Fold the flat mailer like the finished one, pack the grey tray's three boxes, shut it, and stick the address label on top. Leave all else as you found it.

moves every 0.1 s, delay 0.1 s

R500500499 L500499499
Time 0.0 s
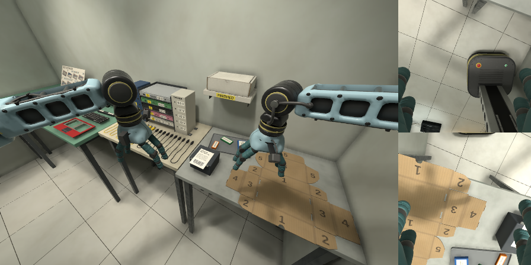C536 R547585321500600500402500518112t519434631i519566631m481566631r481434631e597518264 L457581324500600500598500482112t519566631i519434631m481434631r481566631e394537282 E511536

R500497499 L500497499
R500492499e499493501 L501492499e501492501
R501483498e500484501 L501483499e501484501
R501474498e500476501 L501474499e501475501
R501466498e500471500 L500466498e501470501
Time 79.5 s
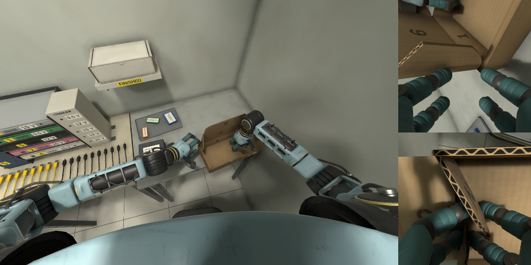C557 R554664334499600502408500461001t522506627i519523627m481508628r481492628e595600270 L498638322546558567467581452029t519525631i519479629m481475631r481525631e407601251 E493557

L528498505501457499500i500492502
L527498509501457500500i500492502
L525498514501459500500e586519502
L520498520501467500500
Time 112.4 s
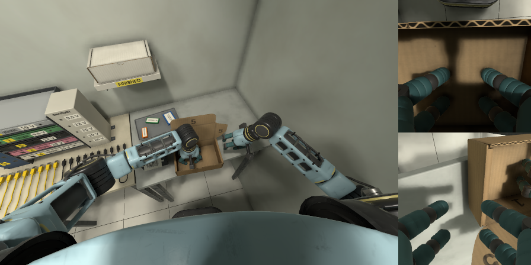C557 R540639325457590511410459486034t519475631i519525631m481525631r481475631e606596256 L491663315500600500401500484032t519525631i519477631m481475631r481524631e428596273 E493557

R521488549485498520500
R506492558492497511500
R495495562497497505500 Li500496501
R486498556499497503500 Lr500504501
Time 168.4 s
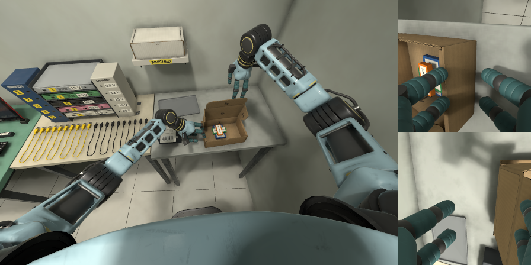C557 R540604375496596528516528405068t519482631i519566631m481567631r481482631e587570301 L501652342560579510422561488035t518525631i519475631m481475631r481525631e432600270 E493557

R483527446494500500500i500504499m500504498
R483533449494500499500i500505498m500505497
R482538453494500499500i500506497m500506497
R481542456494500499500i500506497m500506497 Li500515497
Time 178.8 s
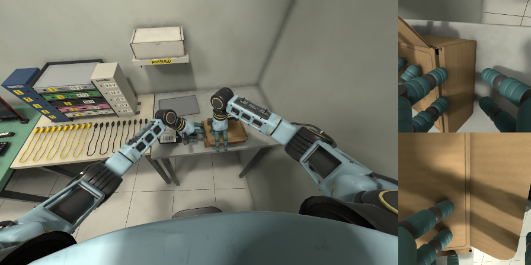C557 R524646337502599485516485402080t518482631i519578625m481578626r481478630e579588295 L501652342560579511422561487034t518525631i519475631m481475631r481525631e432600270 E493557

R498499510481500497500t501501500
R497498513481499497500t501500500
R497498515486499498500t501499500
R497499517493500499500t500498500r500500499
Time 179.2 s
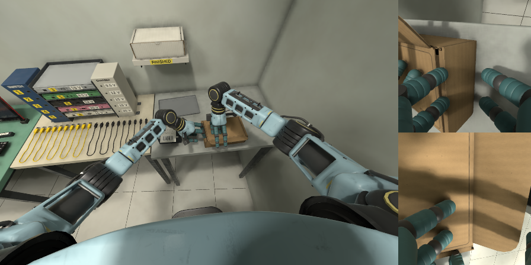C557 R524645340505594466515466407079t519483631i519578625m481578626r481478629e568584300 L502652342560579511422561487034t518525631i519475631m481475631r481525631e432600270 E493557

R497500517502500500500t499497500
R498502515510500501500t499496501
R499503509517500502500t498496501r500500499 Li500518496
R501504501522500503500t499497502
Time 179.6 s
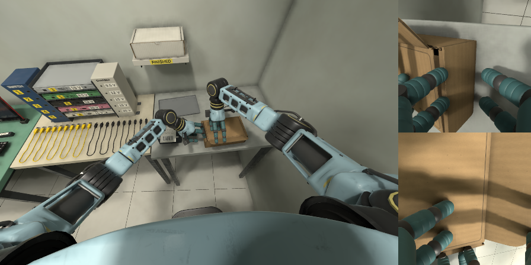C557 R523645345505596471515471406081t518481631i519578625m481578626r481479629e566583301 L502652342560579511422561487034t518525631i519475631m481475631r481525631e432600270 E493557

R501504495525500504500
R502504491526500505500t500500501m500499500
R502504490527500505500t501503500m500498501
R501504490527500505500t501504499m500496502
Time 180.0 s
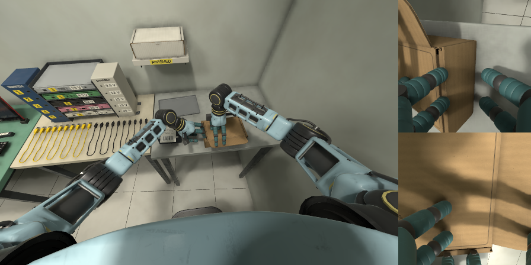C557 R523646344501600498516497401082t518480632i519578625m481579625r481479628e579587295 L501652342560579511422561487034t518525631i519475631m481475631r481525631e432600270 E493557

R501504491527500505500t501502499i500499501m500495503
R501504491527500505500m500493504
R501505492527500505500i500497503m500492505
R501506493527499504500
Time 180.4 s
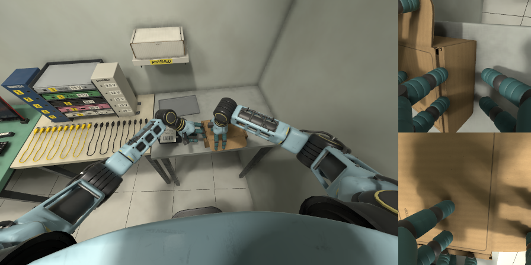C557 R523647342496597525515526405079t519482631i519577626m481577626r481479628e590589288 L501652342560579511422561487034t518525631i519475631m481475631r481525631e432600270 E493557

R501507493527499504500
R501507493527499504500i500500499m500498502 Lm500508500
R501508491527500505500i500502499m500502499
R501508491526500505500i500502498m500505497
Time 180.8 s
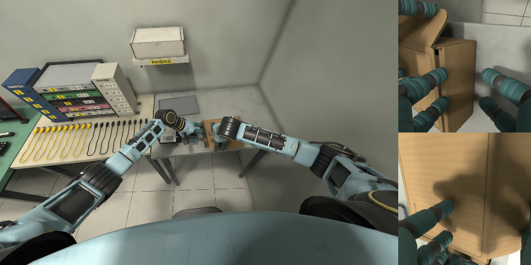C557 R524648341492586550514551415079t519482631i519576627m481576628r481479628e596591281 L501652343560579511422561487034t518525631i519475631m481475631r481525631e432600271 E493557

R500507493520500504500i500504497m500506496 Lm500508499
Ri500506496m500506496
Ri500505495m500506496
R500501501503500500500m500506496
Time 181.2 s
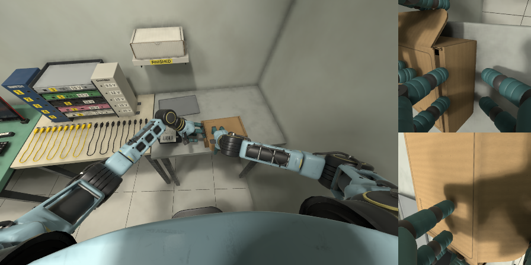C557 R524649339489576564512565425085t519482631i519583622m481584622r481479628e599593276 L501652343560579511422561487034t518525631i519475631m481475632r481525631e432600270 E493557

Ri500502498m500505495
Ri500496503m500505495 Li500518495
Ri500493505m500504496
Ri500491507m500502498 Lm500507498
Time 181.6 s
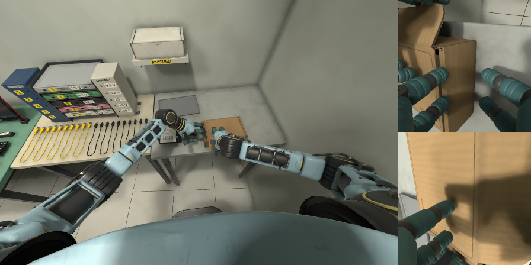C557 R524649339490576565512565425086t519482631i519584621m481590617r481479628e599593276 L501652343560579511422561487034t518525631i519475631m481475632r481525631e432600270 E493557

Ri500491507m500504496
Ri500488508m500494505 Li500517495
Ri500486508m500490508 L499510499
Rm500489509
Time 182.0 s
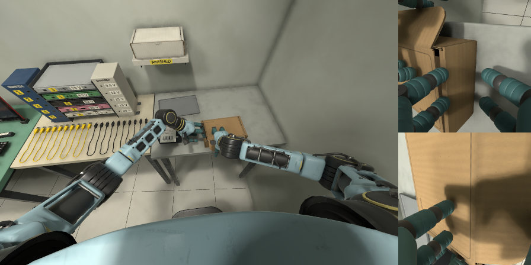C557 R524649339490576564512565425082t519482631i519580625m481588619r481479628e599593275 L501652343560579511422561487034t518525631i519475631m481475631r481525631e432600271 E493557

Rm500492506
hold
Rt500501499m500498501
hold
Rt500502498m500498501 Lm500506499
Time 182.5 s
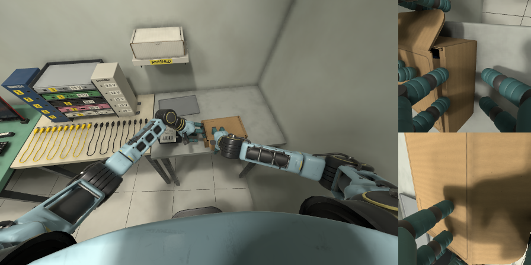C557 R524649339490576565512565425079t519482630i519577626m481580625r481479628e599593275 L501652343560579511422561487034t518525631i519475631m481476631r481525631e432600271 E493557

Rt499503499m500497502
Rm500496502 Li500516496
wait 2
R498499506
R498498509499500500500
R497495511 Li500516497m500506500
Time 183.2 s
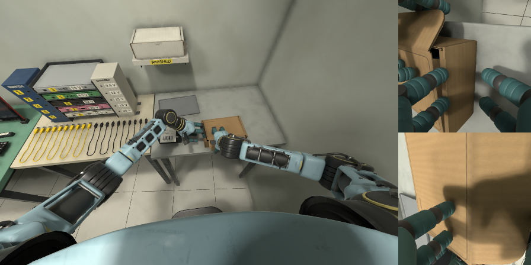C557 R524649339490576564512565425078t518483630i519577626m481578626r481479628e598593276 L501652343560579511422561487034t518525631i519475631m481475631r481525631e432600271 E493557

R497492512t501498501m500497501
R497489513499500500500t502497502m500495502 Lm500505500
R497487514497500500500t503496503m500494503
R497487515495500499500t503497502m500493503
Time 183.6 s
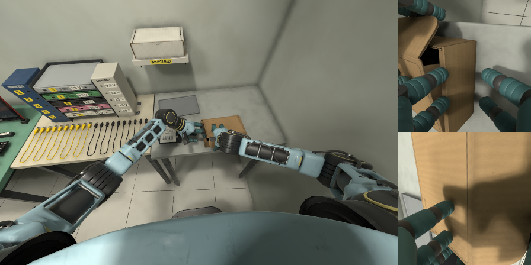C557 R523646342490577563512564424081t519480632i519577626m481577626r481479628e598592278 L501652343560579511422561487034t518525631i519475631m481475631r481525631e432600271 E493557

R497488516492500499500t501499501m500492504
R497488516490500499500t499503499
R497489517488500499500
R497489517486500498500
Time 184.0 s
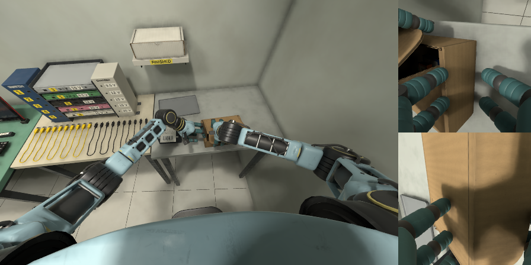C557 R523642346491582556513557419079t520479632i519575628m481574627r481479628e596590282 L501652343560579511422561487034t518525631i519475631m481475631r481525631e432600271 E493557

R497491517484500498500t498503498m500503499
R496493518483500498500t497505498m500504499
R497496517484500498500t497506497 Li500517496
R497498513488500499500t498506498m500503499
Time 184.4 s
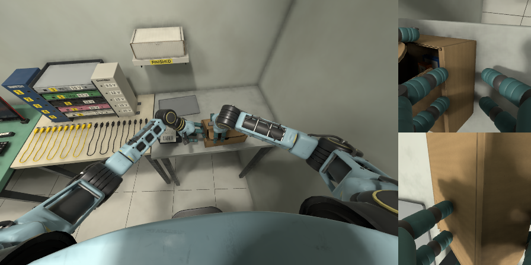C557 R522640350494590543514543411077t517482630i519576627m481578626r481479628e591588288 L501652343560579511422561487034t518525631i519475631m481475631r481525631e432600271 E493557

Rm500500499 Lm500505499
R498501504t501503501m500501499
hold
hold
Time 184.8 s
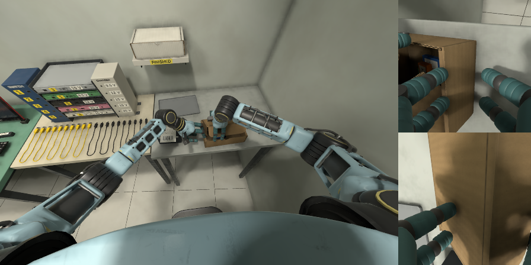C557 R522639351494592538514538409076t518485630i519577627m481580625r481479628e589587290 L501652343560579511422561487034t518525631i519475631m481475631r481525631e432600271 E493557

hold
Rt501496501i500495502m500495503
Rt502493502i500492503m500491505
Rt502491502
Rt502493502m500490505
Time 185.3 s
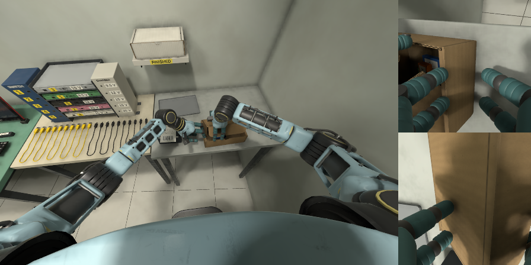C557 R522639351494593537514538408079t519479632i519574628m481575627r481479628e589587290 L501652342560579510422561487034t518525631i519475631m481475631r481525631e432600270 E493557

Rt501499500i500494503m500490504
Rt499504499i500495503m500491504
Rt498506498i500494502m500491503
Rm500492503 Li500517495
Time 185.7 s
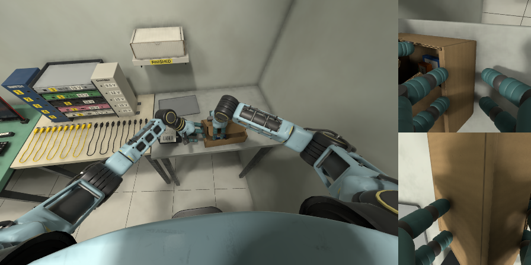C557 R522639351494593537514537408074t519479632i519569630m481569630r481479628e589587290 L501652342560579510422561487034t518525631i519475631m481475631r481525631e432600270 E493557

hold
Rt500504499i500496501
Rt500507499i500496501
Rt500509499i500495502
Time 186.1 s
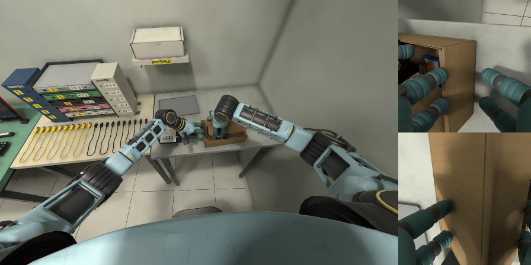C557 R522639351494593537514538408071t519480631i519566630m481567630r481479628e589587290 L501652342560579511422561487034t518525631i519475631m481475631r481525631e432600270 E493557

Rt500511498i500494502 Li500517496
Rt500511498
Rt499511497i500493502
R500502500499500500500
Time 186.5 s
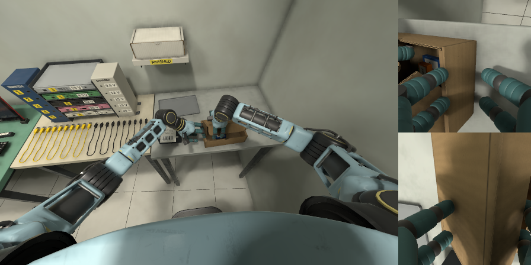C557 R522639352494592538514538409067t519483632i519566630m481567631r481479628e589587290 L501652342560579511422561487034t518525631i519475631m481475631r481525631e432600270 E493557

hold
hold
hold
hold
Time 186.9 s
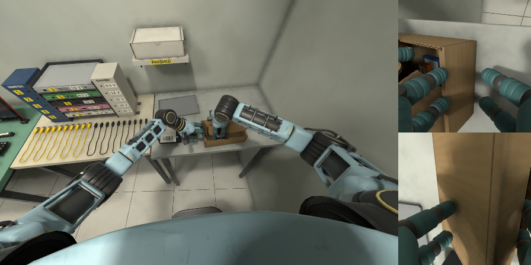C557 R522639352494592538514538409065t518484631i519565630m481566631r481479628e589587290 L501652342560579511422561487034t518525631i519475631m481475631r481525631e432600270 E493557

hold
R499505501495499499500
R499508502491499499500
R499510503489499498500
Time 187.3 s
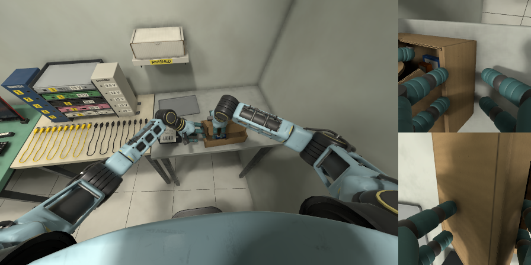C557 R522640352495593535515536408062t518487630i519565630m481566631r481479628e588587291 L501652342560579511422561487034t518525631i519475631m481475631r481525631e432600270 E493557

R499511503488500498500t501493501i500494502
R499512502488500498500t501485502i500493502
R499512501487500498500t502479503i500493502 Li500517497m500505500
R500510498488500499500t501480501i500493502m500497501
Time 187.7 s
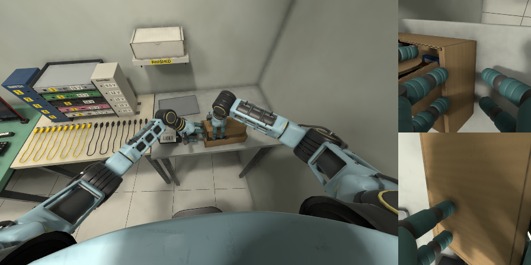C557 R522643352497597523516523404071t519476632i519563631m481564632r481479628e584587293 L501652343560579511422561487034t518525631i519475631m481475631r481525631e432600270 E493557

R500507496489500499500t501489501i500493502m500497501
R500506496492500499500t500503500 Lm500505500
Li500518496
R500504499
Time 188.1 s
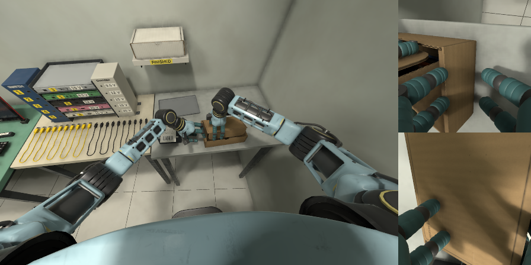C557 R522644351497599515516515402077t520469633i519562631m481564632r481475628e582587294 L501652343560579511422561487034t518525631i519475631m481475631r481525631e432600271 E493557

Rt498520497
Rt498524496
Rm500497501
Rt499520496i500492502m500494502r500500499
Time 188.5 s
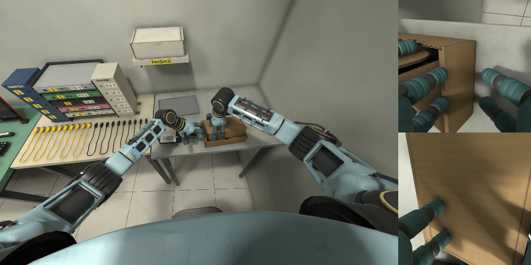C557 R522644351498599516516516403074t519473633i519563631m481566631r481478628e582587294 L501652343560579511422561487035t518525631i519475631m481475631r481525631e432600271 E493557

Rt499518496i500491503r500500499 Lm500505499
Ri500490503
R500505499496500500500
R500505498 Li500518495
R500505497495500500500
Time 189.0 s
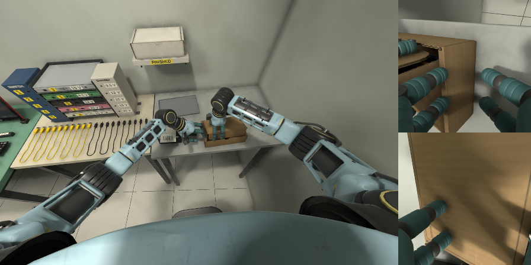C557 R522644351498599515516516403074t519473633i519563631m481565631r481478627e582587295 L501652343560579510422561487035t518525631i519475631m481475631r481525631e432600271 E493557

hold
hold
hold
Rt500502500i500504500m500505499
R500506497t500501500i500503500m500507498
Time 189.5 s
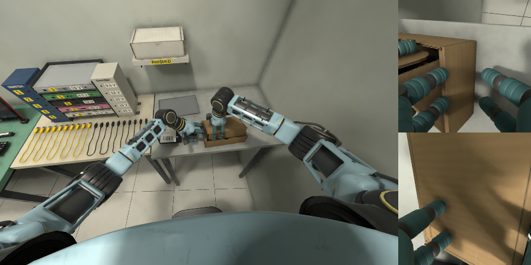C557 R522644351498599515517515403074t519472633i519563631m481564631r481478627e582586294 L501652342560579510422561487034t518525631i519475631m481475631r481525631e432600270 E493557

Rt500501500m500507497
Ri500502500m500506497
Rt500502500i500502500m500502499
Rm500498501
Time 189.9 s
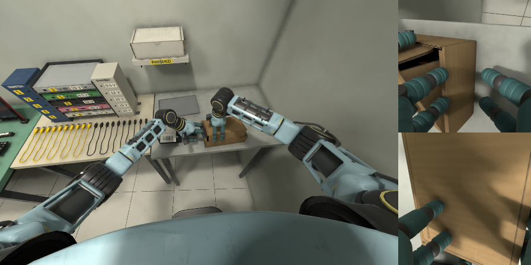C557 R522645350498599513516513402082t519471633i519569630m481573628r481478627e581587294 L501652343560579511422561487034t518525631i519475631m481475631r481525631e432600270 E493557

Ri500499501m500496502
hold
hold
R501502494495500500500
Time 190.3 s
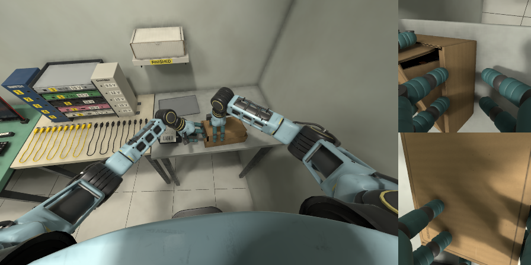C557 R522645350498599513516513402084t519470633i519570630m481570630r481478627e581587295 L501652343560579511422561487034t518525631i519475631m481475631r481525631e432600270 E493557

R502502488492500499500
R503503482491500499500i500499500
R503504479492500499500
R504505477494500499500i500499499
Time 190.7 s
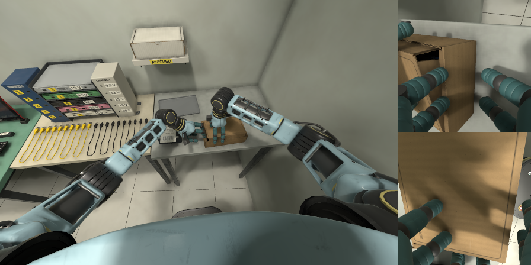C557 R523645346499600506517506402083t519469634i519569631m481569630r481478627e582587294 L502652342560579510422561487034t518525631i519475631m481475631r481525631e432600270 E493557

R503505483i500499500
R502504489497500500500
hold
hold
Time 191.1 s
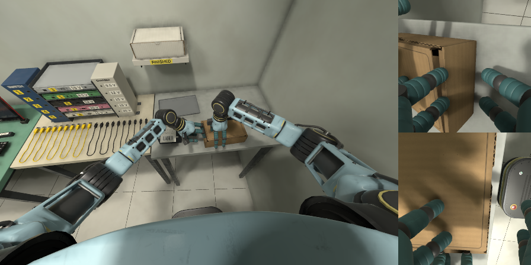C557 R523646341499600503517503401081t519470633i519568631m481569630r481478627e583588293 L502652342560579510422561487034t518525631i519475631m481475631r481525631e432600270 E493557

hold
R500500500500500500500 L500500500500500500500m500505500
Li500518496
hold
R500500500 Lm500503500
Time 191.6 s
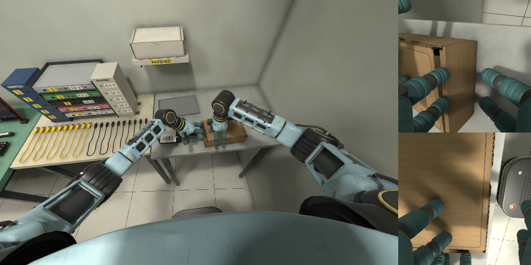C557 R523646341499600503517503401080t519471633i519568631m481569630r481478627e583587292 L502652342561578510423562487031t518525631i519478631m481477631r481525631e432600269 E493557

Li500513496m500501500
R500501496499500500500 L498504499500500502500
R502505487496500499500 L498508498500500503500i500511497m500499500
R503508480494500499500 L497511498499500504500i500510497
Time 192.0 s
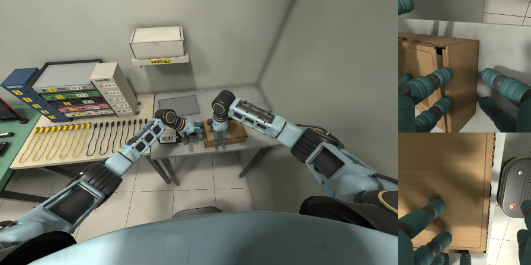C557 R523646340499600502517502401080t519471633i519568631m481569630r481478627e584588292 L502651342561579510422562487030t518525631i519479631m481478631r481525631e432600269 E493557

R503511480493500498500 L498512498i500510497m500498500
R503510485494500499500 Li500511497
R502508492495501499500 L500510498500500503500i500512497
hold
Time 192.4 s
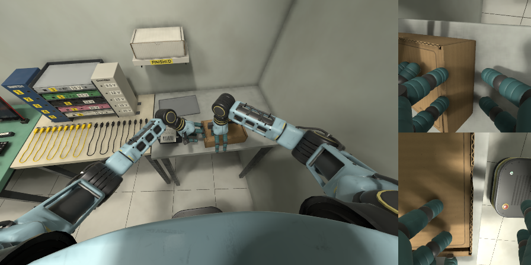C557 R524647336501600497517497401084t519468633i519568631m481569630r481478627e585588292 L501652342560579510422561487035t518525631i519475631m481474631r481525631e432600270 E493557

hold
R502508497497500500500
hold
Lm500503499
Li500514498
Lm500504499
R502503498 Lt500494500i500505500m500501500r500495500
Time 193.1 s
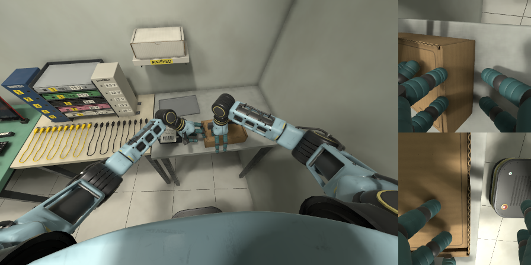C557 R524647336501600497517497401085t519467633i519568631m481569630r481478627e585588292 L501652342560579510422561487035t518525631i519474631m481474631r481525631e432600270 E493557

R503491499496502501500 Li500501500m500500501
R507480501495507502500 Li500500501m500500501r500495500
R515474508494517503500 Lt500496500i500500501m500501500r500495500
R524474514493527505500 L503505499t500495498i500509499m500510498r500493498
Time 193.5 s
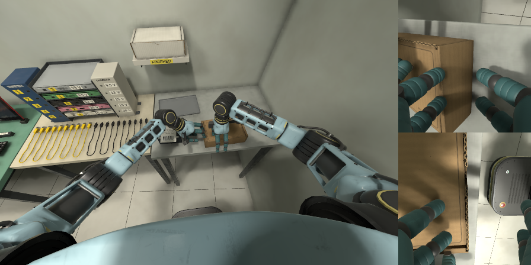C557 R527642336499600493508493401079t519472633i519568631m481569630r481478627e586587292 L501653342560579510422561487032t518519631i519471631m481471631r481519631e432600270 E493557

R530482518492535506500 L503496498i500510498r500493498
R534488520491539507500 L502486497499499503500m500511498r500495498
R534491520491541507500 L499475495499497502500
R534492519491541506500 L492465490500492501500t500497500i500507499m500508499r500497499
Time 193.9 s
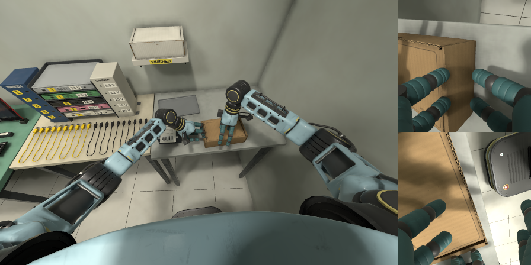C557 R534638341490599487474484405079t519472633i519568631m481569630r481478627e590586289 L501650341558581510421559486020t518515629i519479630m481480630r481514629e430600269 E493557

R533491518491541506500 L482456480501483498500t500496500i500506499m500506499r500495499
R533492518491541506500 L472455469501473497500t500503502i500497502m500498502r500504502
R533492519491541506500 L463462461501464497500t500503502i500499502m500498502r500504502
R533493519491542506500 L458472455502457497500t500504501i500500502m500499502r500506502
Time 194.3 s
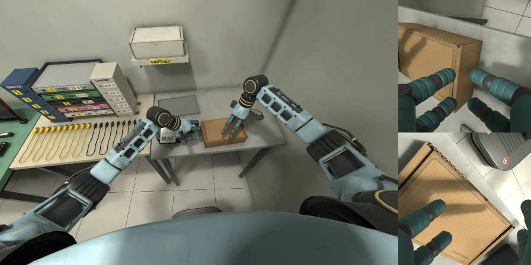C557 R544636347477596484438473426079t519472633i519568631m481569630r481478627e594585288 L494637334555580524427561469019t518515631i519481630m481482631r481514630e420603259 E493557

R534493519491542506500 L456482453502454497500
R534493519491541506500 L456488454503452496500
R534493519491541507500 L458495458505451496500e491511422
R531494517492537506500 L460502464508451496500e505510421
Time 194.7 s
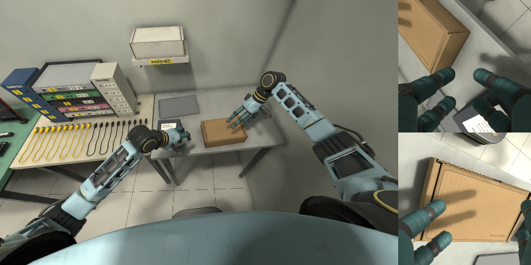C557 R554634353464593488416462462079t519472633i519568631m481569630r481478627e596584287 L481633322540577550451564440018t518517631i519482631m481482631r481517631e411607237 E493557

R522496512495527504500 L462510473512451495500e519510422
L465518481516452495500
L467525489519453495500
R501499500500502500500 L472527493519458496500
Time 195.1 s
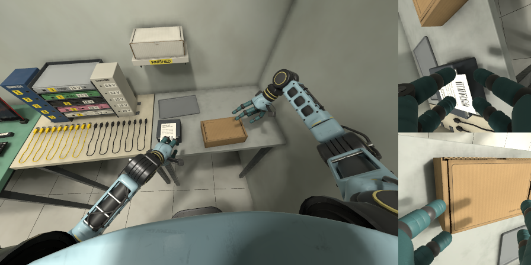C557 R560633357458591493411458484079t519472633i519568631m481569630r481478627e598583286 L470637316513567573487574434018t518517631i519483631m481482631r481517631e418610215 E493557

L481521495514471498500
hold
L496505497504493501500
L498502498
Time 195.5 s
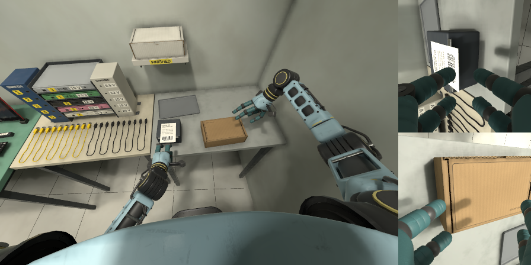C557 R560633357458591493411458485079t519472633i519568631m481569630r481478627e598583286 L465642316495558581504581442018t518517631i519483631m481483631r481517631e428610205 E493557

hold
hold
hold
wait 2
R499499498
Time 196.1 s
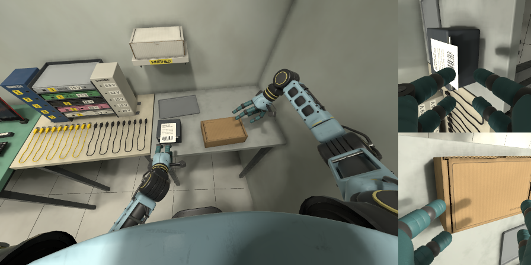C557 R560633357458591493411458485079t519472633i519568631m481569630r481478627e598583286 L465642315493557582504582443018t518517631i519483631m481483631r481517631e429610205 E493557

R499498497
hold
hold
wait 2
L498507509511499500500
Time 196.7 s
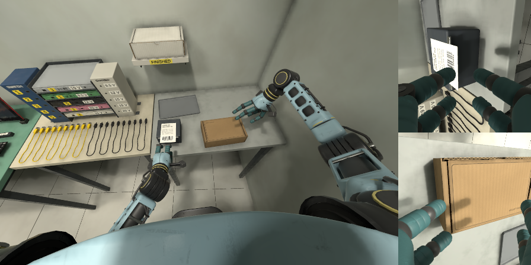C557 R560632356458591493411458485079t519472633i519568631m481569630r481478627e598583285 L465642315493557582504582443018t518517631i519483631m481483631r481517631e429610205 E493557

L497514517522499501500
L498518523527500502500e520503498
L500517523525502502500
L502513520518503501500
